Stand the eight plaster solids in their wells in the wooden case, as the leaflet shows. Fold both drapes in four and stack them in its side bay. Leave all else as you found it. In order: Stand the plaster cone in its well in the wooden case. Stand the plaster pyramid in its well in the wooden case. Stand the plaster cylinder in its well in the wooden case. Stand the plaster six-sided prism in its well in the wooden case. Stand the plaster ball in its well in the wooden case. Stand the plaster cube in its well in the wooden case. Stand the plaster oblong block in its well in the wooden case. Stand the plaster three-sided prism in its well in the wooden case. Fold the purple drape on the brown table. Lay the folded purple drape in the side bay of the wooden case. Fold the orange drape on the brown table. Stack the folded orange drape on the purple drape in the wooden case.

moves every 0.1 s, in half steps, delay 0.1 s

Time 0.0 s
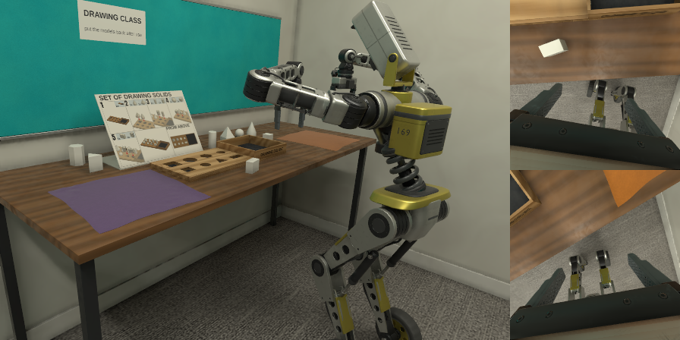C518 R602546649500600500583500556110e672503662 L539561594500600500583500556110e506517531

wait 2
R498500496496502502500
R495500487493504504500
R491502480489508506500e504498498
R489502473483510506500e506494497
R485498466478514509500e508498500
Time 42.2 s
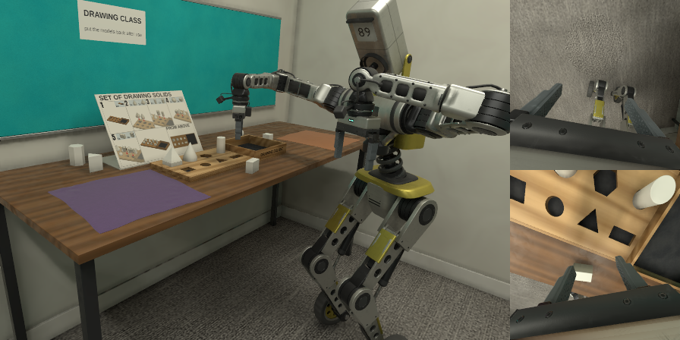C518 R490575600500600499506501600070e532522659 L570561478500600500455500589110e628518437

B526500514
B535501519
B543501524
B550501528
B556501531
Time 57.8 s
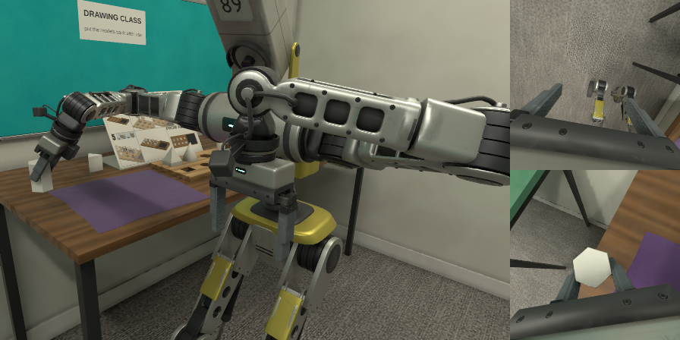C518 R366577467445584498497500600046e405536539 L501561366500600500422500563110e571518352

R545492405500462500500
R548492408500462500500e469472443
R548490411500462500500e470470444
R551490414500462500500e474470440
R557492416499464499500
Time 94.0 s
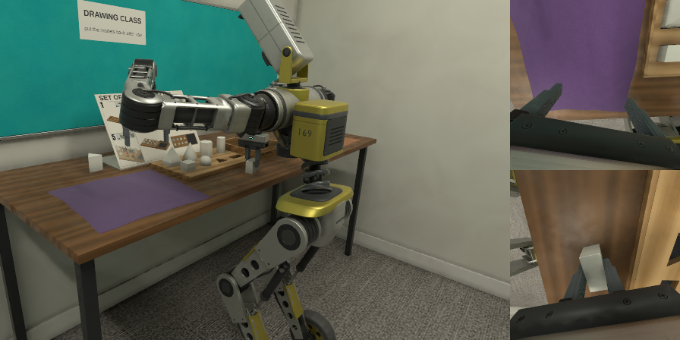C518 R505599585501600500410501543029e533530650 L422565518500600500582500557110e438528450

R485454527500504500500
R473462552500508500500
R464476570500514500500
R460486580500518500500
R460494583500518500500
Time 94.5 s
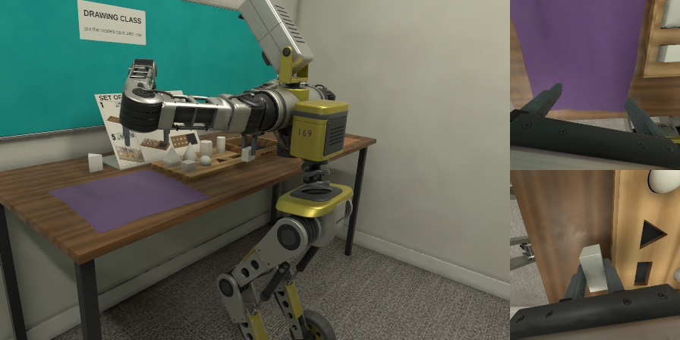C518 R500589595501600499413501549029e541524653 L422565518500600500582500557110e438528450

R460498580501516501500
R463500575503516500500
R469504565503516500500e511500502
R477512545500510500500e504504501
R485516527e501508501
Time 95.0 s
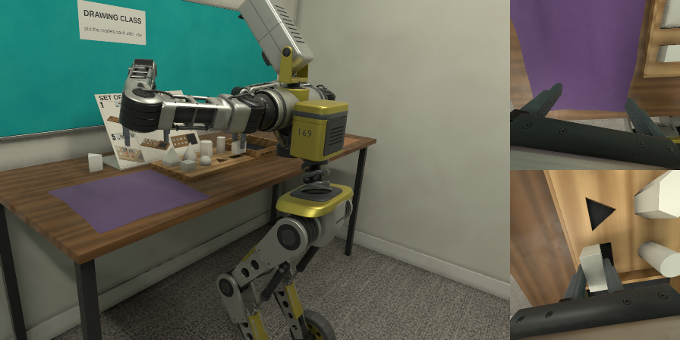C518 R490589615501600500421501562029e549525655 L422565518500600500582500557110e438528450

R493512513e500502500
hold
hold
hold
hold
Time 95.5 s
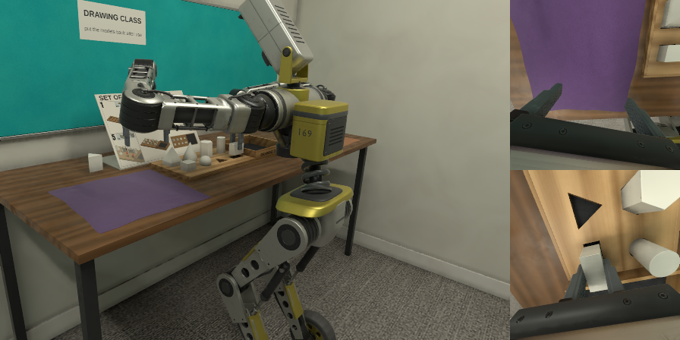C518 R488591619501600499422501563029e549526655 L422565518500600500582500557110e438528450

hold
hold
R500500497
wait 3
R499506501501500501500
R499512501
R499518501
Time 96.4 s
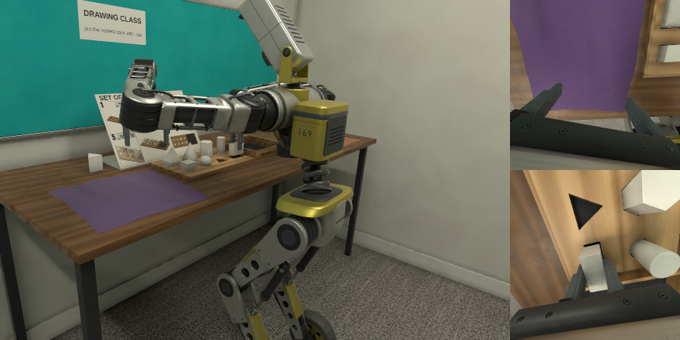C518 R487592619500600500422500563029e549526655 L422565518500600500582500557110e438528450

R500520500
R500518500
R500516500
R500510500
hold
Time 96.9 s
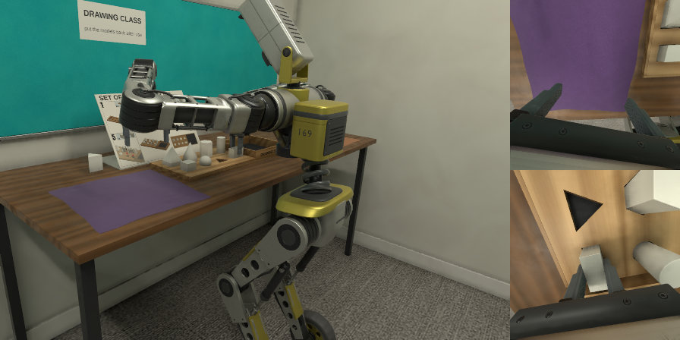C518 R487597619500600500422500563029e548529655 L422565518500600500582500557110e438528450

hold
R500500500500500500513 L478502518503502500500
R500496500 L453506535506504503494
R499472501 L435510551509506505500
R500446503500502500500 L424510560510506507496e472486548
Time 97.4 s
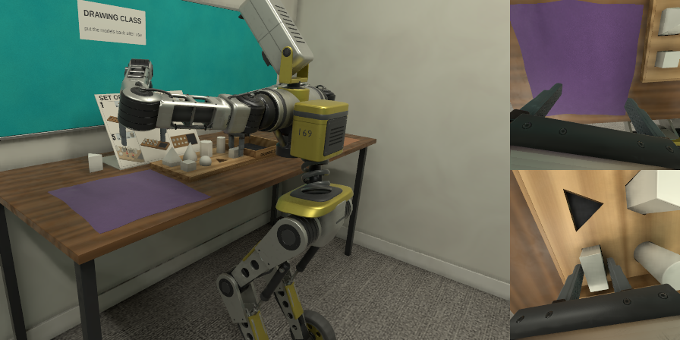C518 R487597619500600500422500563042e548529655 L417565522499600502583500555104e436528453

R509436514500506500500 L417510565510506507500e473482549
R516440526500512500504 L416510566513508507496e472492556
R516458526500524500500 L417510567513508507500e475496556
R512476519500534500503 L416510566512506508496
R510484518500538500500 L416510566512506508500
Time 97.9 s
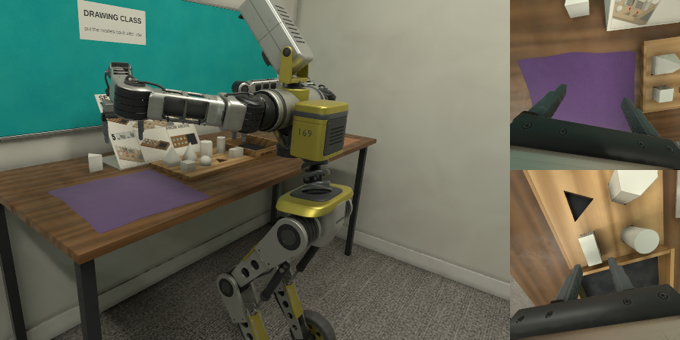C518 R490583623500600500429500571046e554523656 L395568539495599512587498550096e428525468

R512484519501538499504 L416510566512508508495
R512482522499538499500 L417510567512508508500
R513482524500538500503 L418510566514506508496
R513482524500536500500 L418512566514508508500
R513480524500534500503 L423518562513508510500
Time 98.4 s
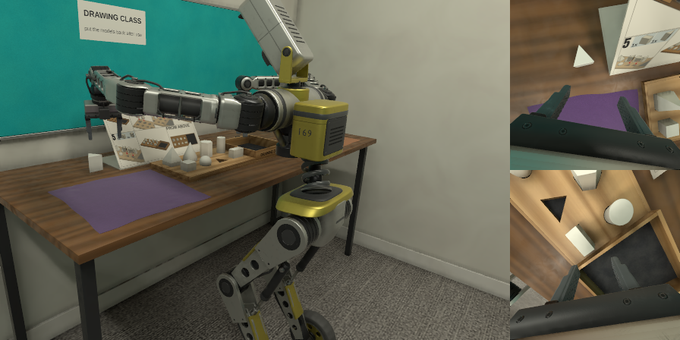C518 R493578629500600500459500591056e560521656 L372571557490597523590498544083e423526488

R515480525500536500500e521488498 L445538544512506508500
R516478526500538500503 L470556524509504505500
R516478526500538500500e516496498 L486556509e500522506
R518480528500536500503e524494498 L496546504
R518480528500536500500 L499526501501500501500
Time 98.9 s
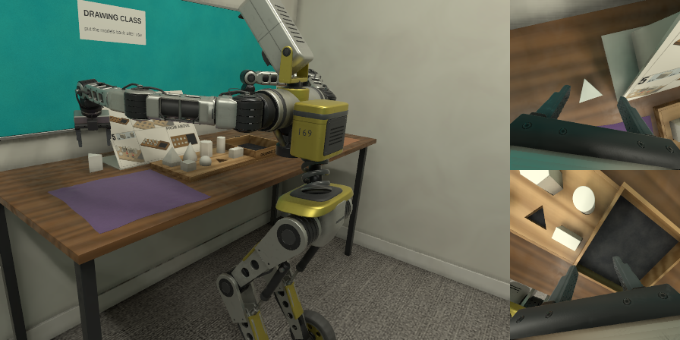C518 R497572636500600500493500600062e566520656 L360582567487594532592499539083e423532503

R516478526500536500503
R515478525500536500500
R516480526500536500500
R512484522500530500500
R508488515500520500500
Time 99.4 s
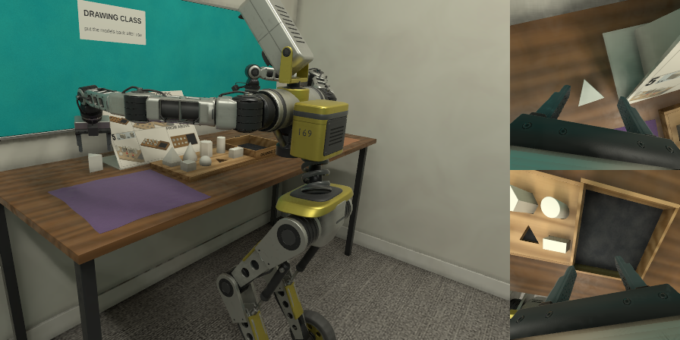C518 R502566643500600500527500596068e573518656 L360585567487594532592499539083e422534503

R504494507501510499500
R501498501501504499503
hold
hold
hold
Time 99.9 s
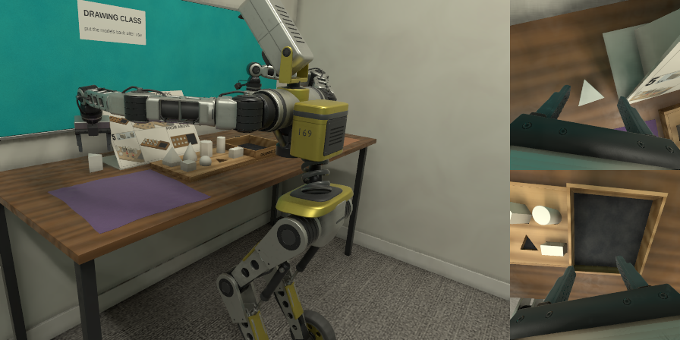C518 R503565645500600501537499593071e574518656 L360585567487594532592499539083e422534503

hold
L500518500
L497536500
L497546500
L500546500
L500538500
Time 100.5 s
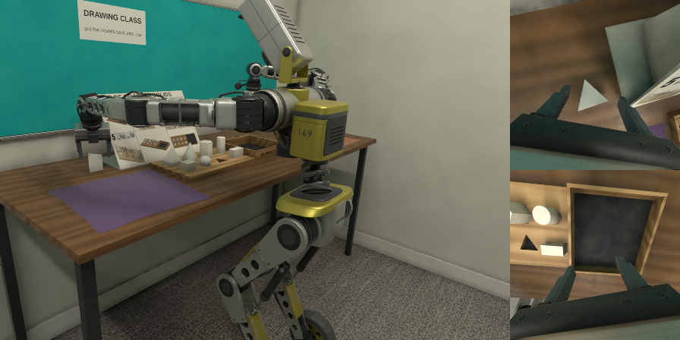C518 R503565645500600501537499593071e574518656 L359593567487594532592499539083e423537503

L500526500
L500514500
hold
hold
L501498501499500501460
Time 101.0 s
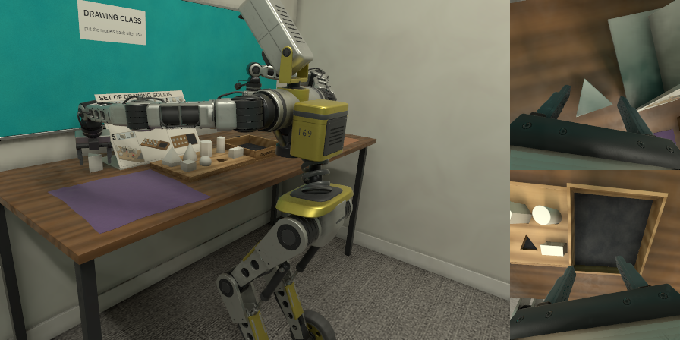C518 R503565645500600501537499593071e574518656 L359598567487594532592499539083e423540504

L501498501499500501460
L500500500500500500460
L499500499500500500490
L500496500500500500490
L500472500500500500490
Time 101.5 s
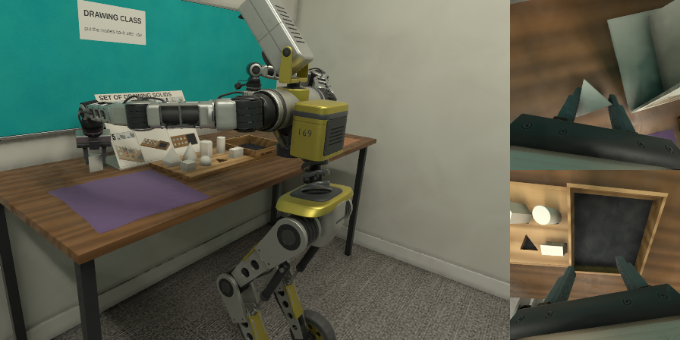C518 R503565645500600501537499593071e574518656 L360598567486594532592500539046e423540504

L500442500e498466493
L501416499
L506402503
L527404509500504500500
L550414517500510500500
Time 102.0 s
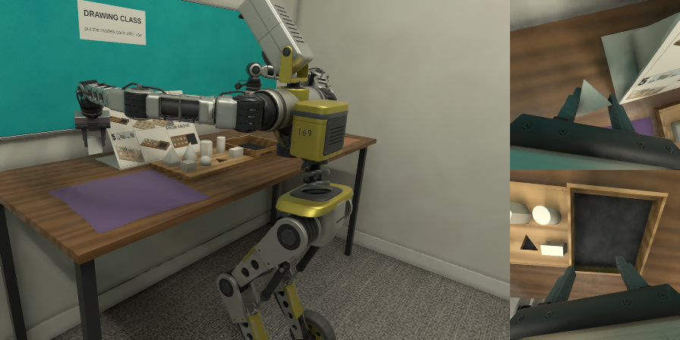C518 R503565645500600501537499593071e573518656 L361578567486594532592500539046e422532502

L571432523500518500500
L587448530500524500500e502474472
L597460531501526499500e502476474
L601466532500526497500
L601472532499526499500
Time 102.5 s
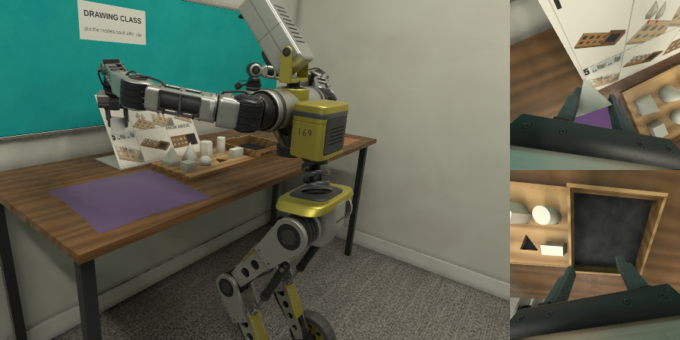C518 R503565645500600501537499593071e574518656 L383562574492594534598501521046e423524495

L601474535500526500500
L603480534501526499500
L603486534501526499500e502488510
L603492534499528499500
L603496534499528499500
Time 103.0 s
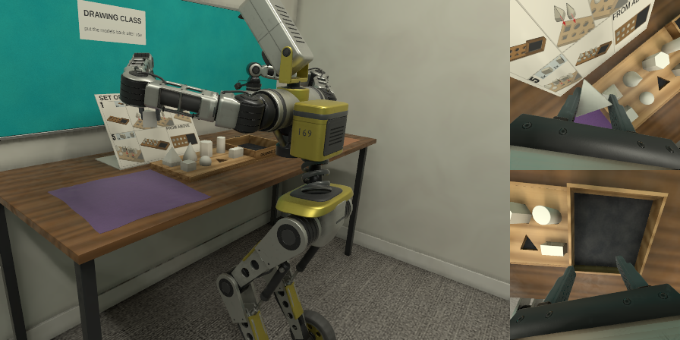C518 R503565645500600501537499593071e574518656 L411557584501594535600501496046e423521494

L603504534501526499500
L603510534501526499500
L601516532500526500500e502498535
L601520532500526500500e504498539
L600524531501526499500e506502544
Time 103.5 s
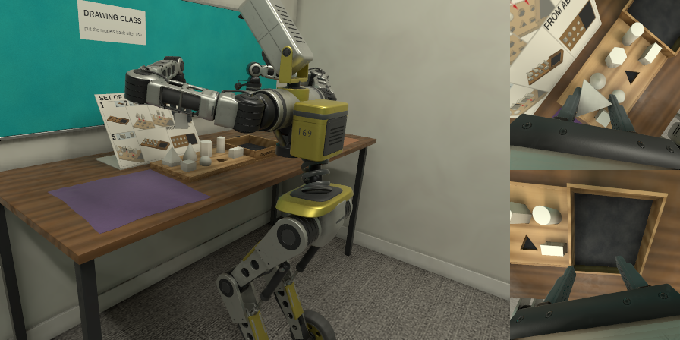C518 R503565645500600501537499593071e573518656 L439559593509594533596501472046e424520503

L598530530499526499500e507506548
L598532530500526500500e510510556
L596536530500528500500e513512559
L584550527501528499500e513520553
L569566521501526499500
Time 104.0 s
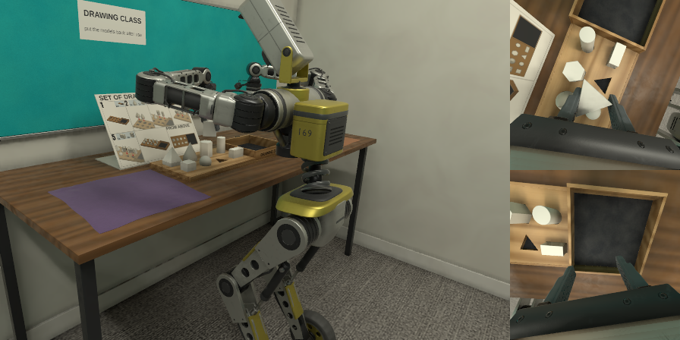C518 R503565645500600501537499593071e573518656 L465569601518594530585500448046e426522517

L538576509500520500500
L513576501500514500500
L500566500500508500500
L500548500
L500526500
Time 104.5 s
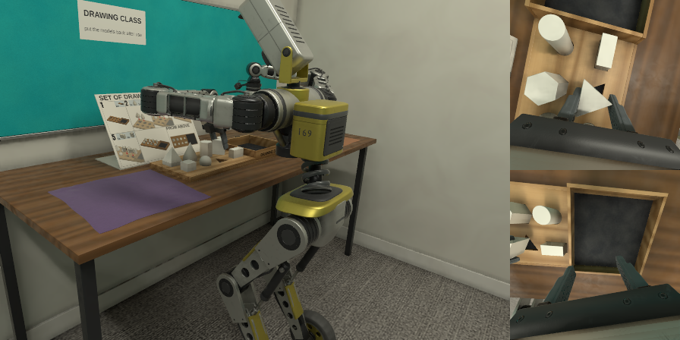C518 R503565645500600501537499593071e573518656 L472588603522594527577500436046e428532524

hold
hold
hold
L500492503499500504500
L502486504496500507500
L502492504
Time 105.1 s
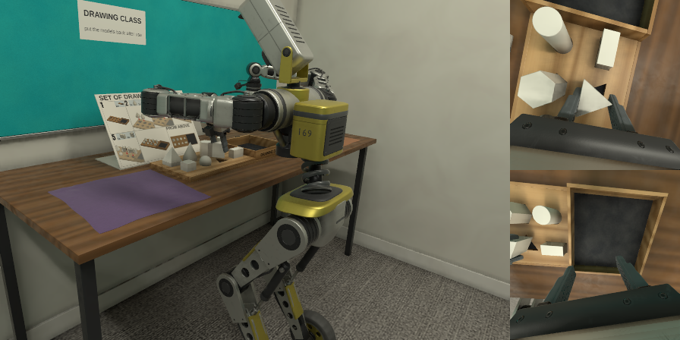C518 R503565645500600501537499593071e574518656 L472589603521594526577501436046e428533525

L499500501
L500508500
L500514500
L500518500
L500516500
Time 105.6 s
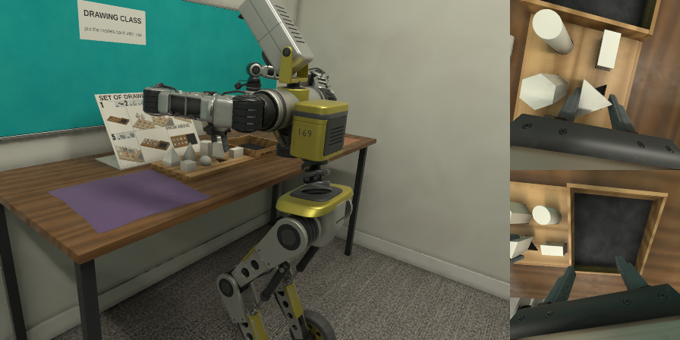C518 R503565645500600501537499593071e574518656 L473590604519595525577501436046e429533526

L500510500e501498501
hold
hold
hold
L501492499500494500500
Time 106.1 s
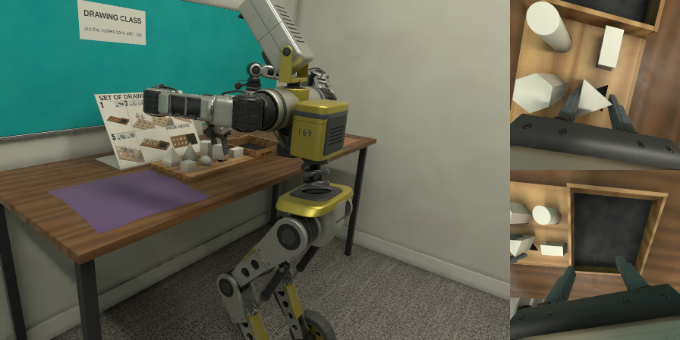C518 R503565645500600501537499593071e574518656 L473592604519595525577501436046e429533527

L503484500500486500500
L503486500501478499500
L503494500501470499500
L501498499501466499500
L501498501503464500500
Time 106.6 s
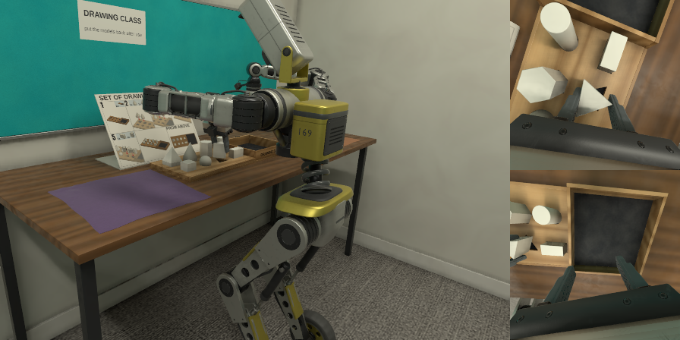C518 R503565645500600501537499593071e574518656 L473590604515595528586501450046e428532526

L503500500501464501500
L503500500500466500500
L501498499501466499500e504488507
L501498499501464499500
L503498497501464499500
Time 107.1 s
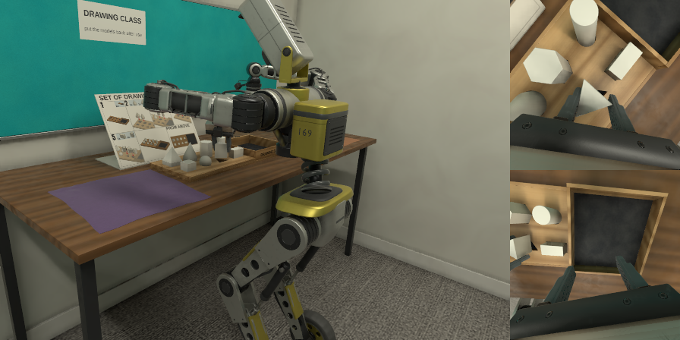C518 R503565645500600501537499593071e574518656 L474590604505594533598501481046e429530527

L503500497501464499500
L501500499501464499500
L503500500501466499500
L503500497500466500500
L503498497501466501500
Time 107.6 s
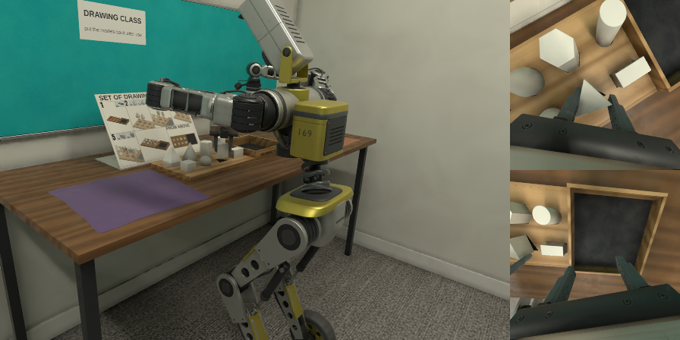C518 R503565645500600501537499593071e574518656 L474590603495594534599500515046e431529530

L501498499501474501500
L501500499501482499500
hold
L500500500500498500500
hold
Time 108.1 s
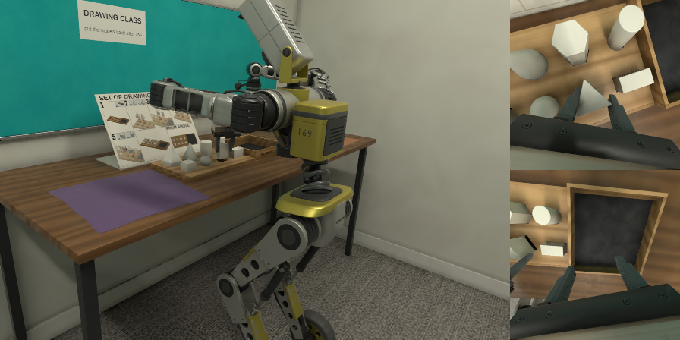C518 R503565645500600501537499593071e573518656 L475590603488593533594500535046e432529533

hold
L501506499
L500512497
L500518497e500502500
L500520500
